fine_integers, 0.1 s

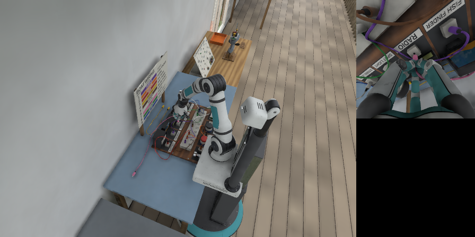R 442 -270 889, 12 0 -99, 99 1 12, 2, tips 0 -8 147, 8 -2 147, 5 8 147, -6 7 147, -8 -3 146. Base. Camera 70 810 2196, 21 -62 -76, -93 -37 4
44242,-27002,88928,21469,21721,1379,224,0,-843,14688,805,-194,14657,463,802,14682,-637,728,14689,-819,-346,14642,0,0,0

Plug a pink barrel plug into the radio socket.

44116,-27467,88850,21473,21723,1380,0,0,-244,14361,-32,-37,14194,-56,1,14148,-53,2,14195,-36,-53,14208,-11,2,1
